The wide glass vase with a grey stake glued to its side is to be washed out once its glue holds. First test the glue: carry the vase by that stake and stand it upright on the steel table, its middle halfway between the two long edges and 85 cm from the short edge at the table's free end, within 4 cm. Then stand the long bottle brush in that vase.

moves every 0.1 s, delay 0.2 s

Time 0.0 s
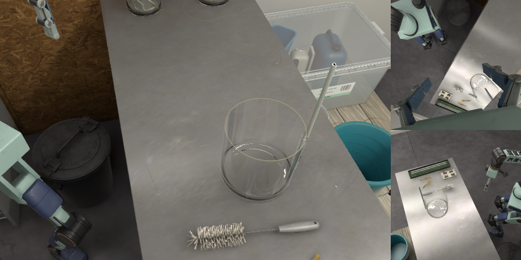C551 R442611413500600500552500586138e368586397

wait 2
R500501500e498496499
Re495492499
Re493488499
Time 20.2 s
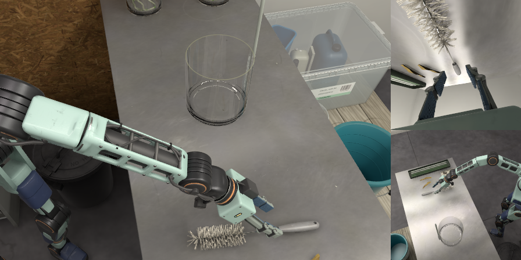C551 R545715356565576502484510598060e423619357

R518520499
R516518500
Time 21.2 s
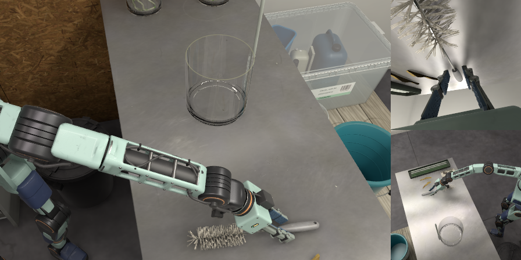C551 R554725356565576503484510598028e428640362

hold
hold
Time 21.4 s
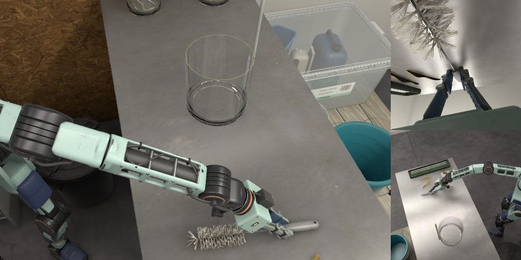C551 R554726356565576502484510598020e428639362

hold
R498490502
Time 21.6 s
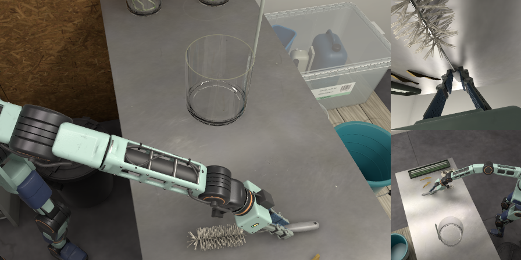C551 R554726355565576502484510598020e428639362

R496480504500498500500
R490474507500496500500
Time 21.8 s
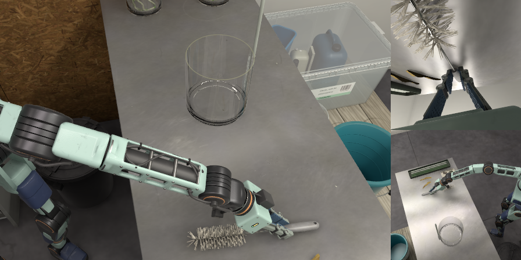C551 R554724356565576502484510598020e428637361

R484478513501493501500
R476485521501489501500
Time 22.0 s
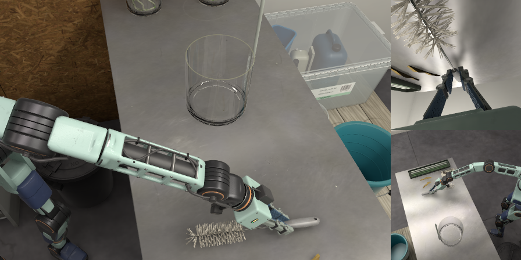C551 R552719357565576504482511598020e427631359

R470493527500485500500
R467498529500483500500
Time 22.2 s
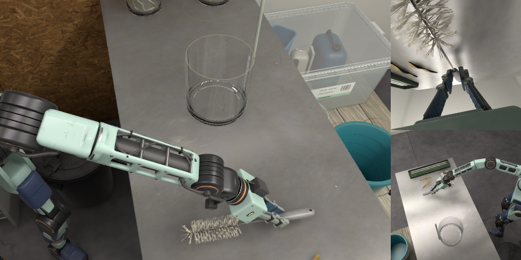C551 R547715362564576509474510596020e424623356

R466499530501482501500
R466499531501483501500
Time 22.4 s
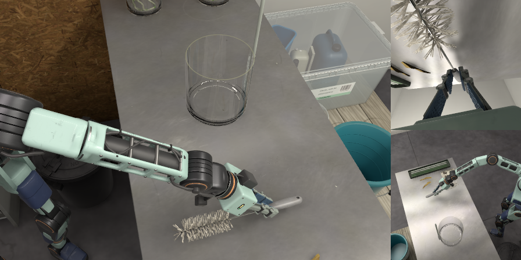C551 R540715368563576516463511592020e420618351

R465500531501483500500
R466500530501483500500
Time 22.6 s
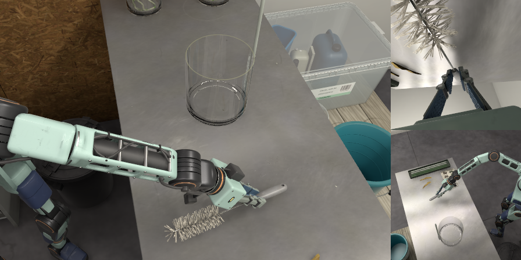C551 R533715374560576524452511587020e417616346

R466500530501482501500
R469503527500484500500
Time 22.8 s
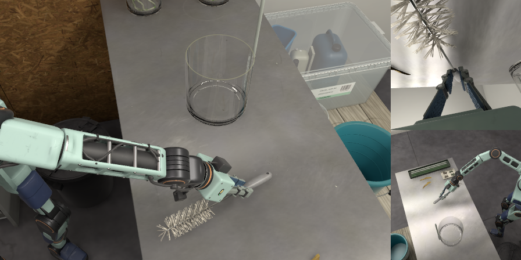C551 R525715381557576531442511580020e413615341

R474508523500487500500
R482514516501491500500
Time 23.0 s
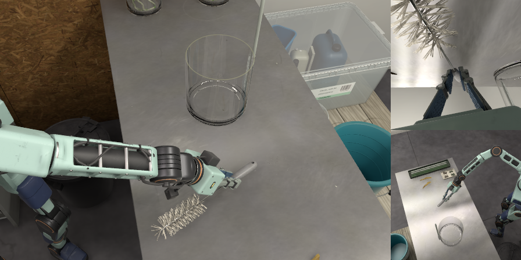C551 R518715387553576538432511573020e411615338

R490518509501495501500
R494521505500497501500
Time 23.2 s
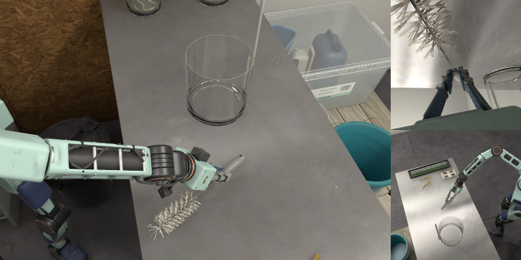C551 R514718390550576541427511568020e410618336

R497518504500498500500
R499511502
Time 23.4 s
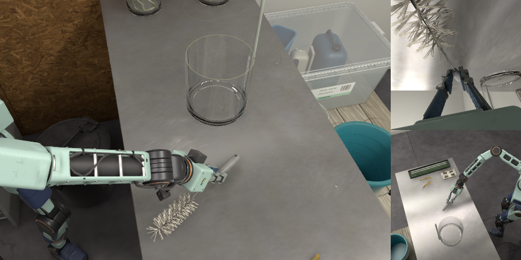C551 R513722392548576543426510566020e410621335

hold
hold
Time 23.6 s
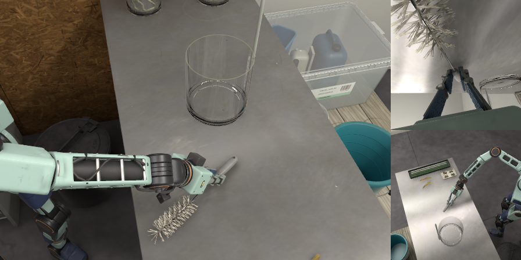C551 R513725392548576544425510565020e411624335

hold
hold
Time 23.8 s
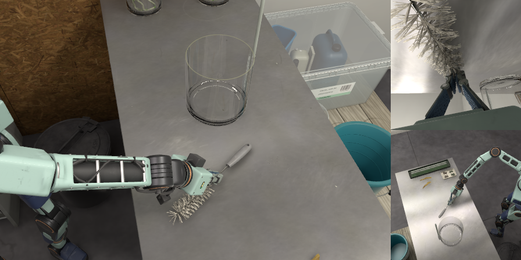C551 R512725392548576543425510565002e411623335

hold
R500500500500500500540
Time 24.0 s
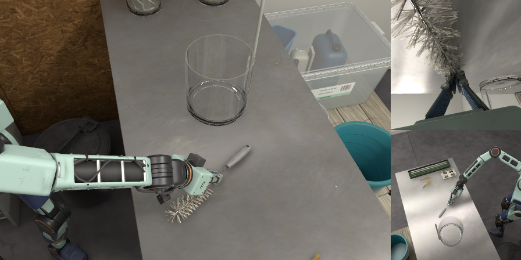C551 R513725392548576543425510565002e411623335

R500500500500500500540
R500500500500500500540
R500500500500500500540
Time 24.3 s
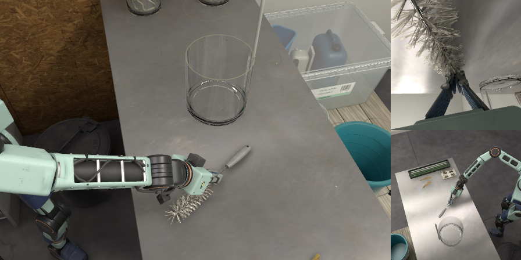C551 R513725392548576543425510565006e411623335

hold
hold
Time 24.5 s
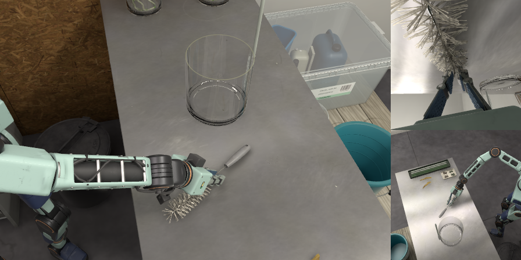C551 R513725392548576543425510565031e411623335

hold
hold
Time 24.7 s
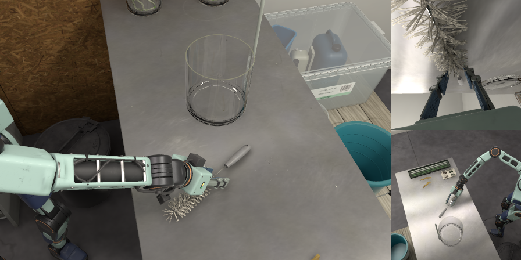C551 R513725392548576543425510565052e411623335

R503499503499501501500
R508496509497501503500
R516494517495501506500e519489531
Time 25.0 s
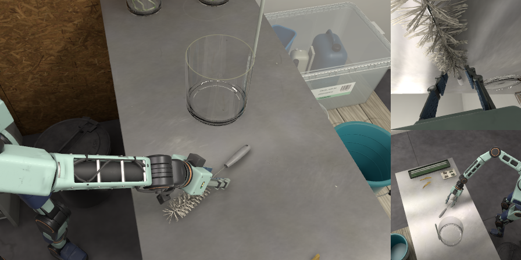C551 R513725392548576543425510566052e412623336

R523492524493502509500e526492544
R526493527492503510500e528496552
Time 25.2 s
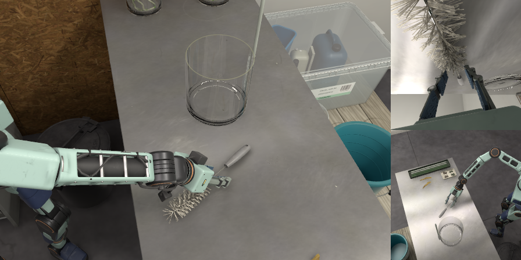C551 R515724395546579541425510566052e416621342

R525496527493502510500e526504554
R522503524493502509500e523515551
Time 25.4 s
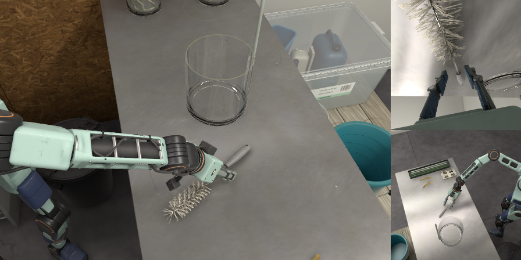C551 R521722400541584536426508567052e422620353

R521508522493502508500
R518510520494502507500
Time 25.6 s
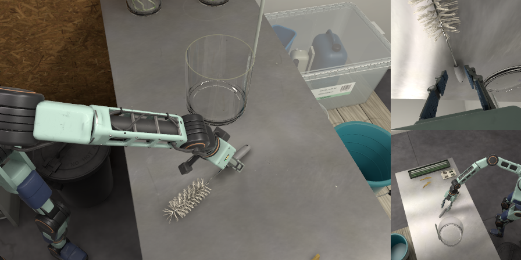C551 R526722406535588531426505567052e427623364

R515509516495502505500
R510505510497502503500
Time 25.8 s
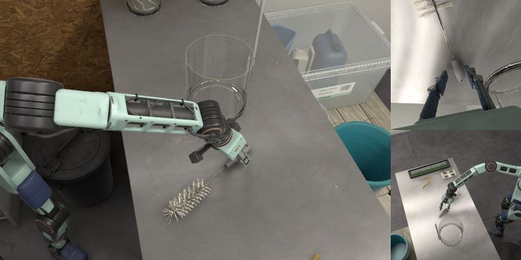C551 R530724411529592527427503568052e431630374

R505502504
R502500500499500499500
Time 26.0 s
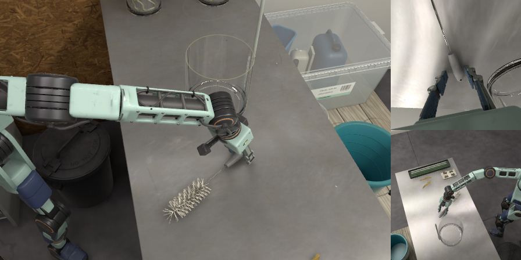C551 R533725414526594524427503569052e432636382

hold
R500500500500500500460
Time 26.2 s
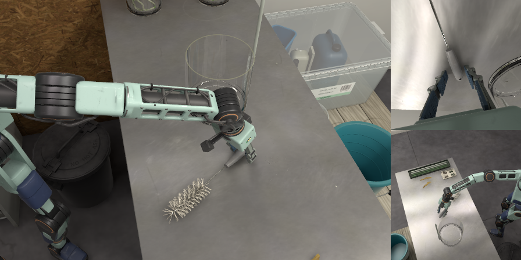C551 R533726414525594523428503569052e432636382

R500500499500500500460
R500500500500500500460
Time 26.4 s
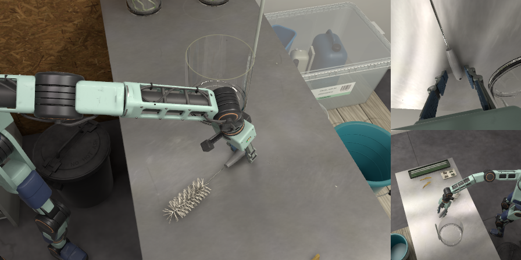C551 R533726414526594522428503569052e432636382

R500500500500500500460
R500501500500500500470
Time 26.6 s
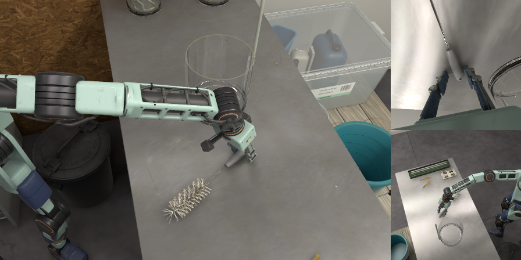C551 R533726414526594523428503569037e432636382

hold
hold
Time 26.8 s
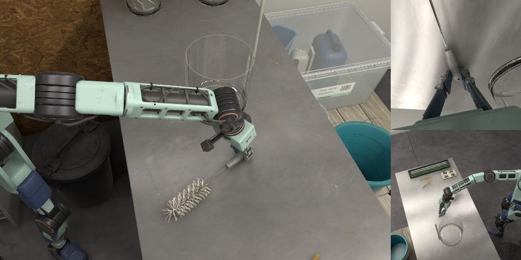C551 R533726414526594523428503569024e432636382

hold
hold
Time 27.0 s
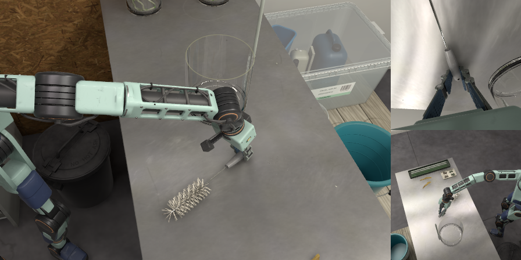C551 R533726414526594523428503569023e432636382

hold
R502491503501503498500
R505481507502507496500
R507467510503510495500
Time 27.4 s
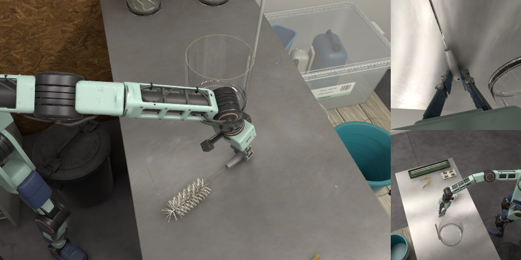C551 R533726414526594523428503569023e432635382

R508459512504512494500
R508454512504513493500
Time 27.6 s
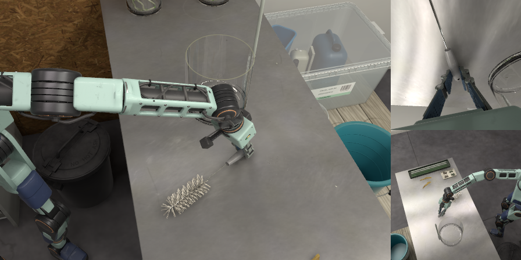C551 R535720416531592522433505574023e431628380

R508450512504514493500
R508449512504514494500
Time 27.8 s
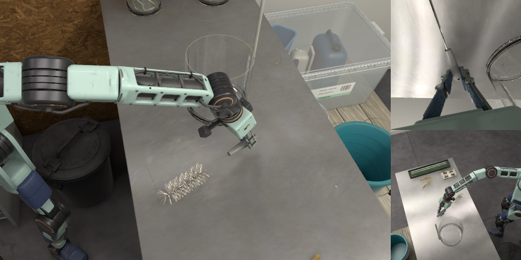C551 R537711419538590522441506580023e429618380

R508448513504514494500
R507449513503514494500
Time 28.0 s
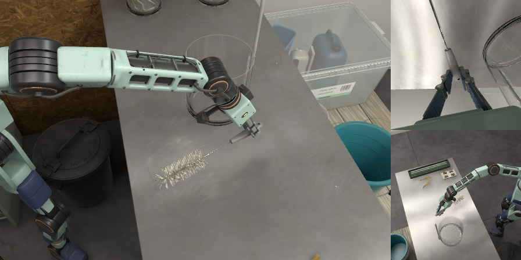C551 R538700421545587520450506586023e427610382

R507448512503515493500
R507448512504515493500
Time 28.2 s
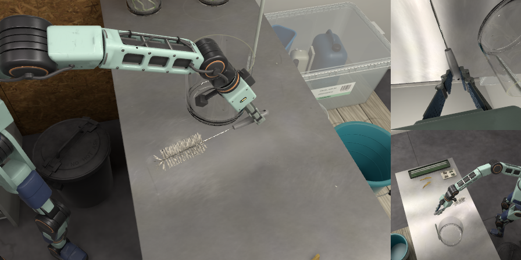C551 R540689424551584518460505591023e424602386

R507450511504514493500
R508450512503514493500
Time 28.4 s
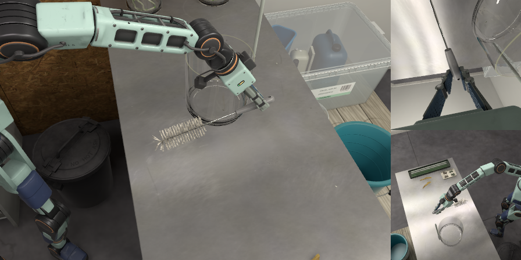C551 R541678427557581514471505596023e421595391

R509450513503514493500e488486524
R509450515504515492500e489489525
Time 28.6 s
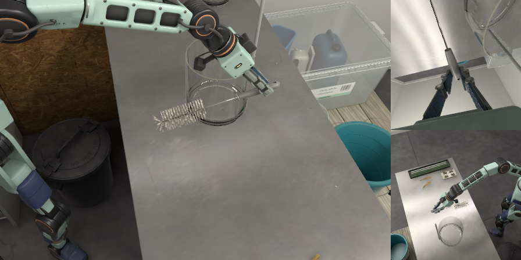C551 R543667429563577510481503598023e418591396

R510451515504516491500
R510455516504515491500
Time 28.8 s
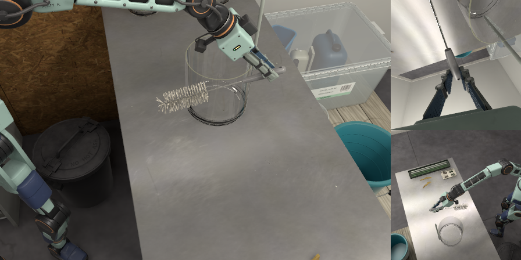C551 R545656432568573505492501600023e416588401

R512459518504515491500
R514467519504514490500
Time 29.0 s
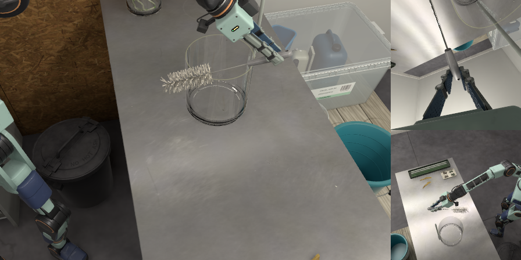C551 R547645435573569499504497600023e414588408

R515476521503513489500
R514486519503510490500
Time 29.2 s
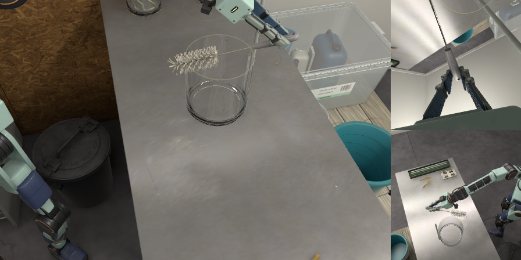C551 R550637439577564493515493599023e414591414

R511495516502507493500
R506500507501503496500
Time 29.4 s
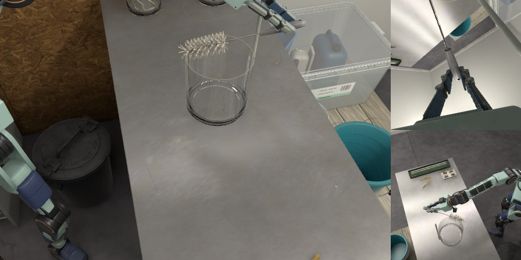C551 R553632444580558487523489597023e416596420

R502500502
hold
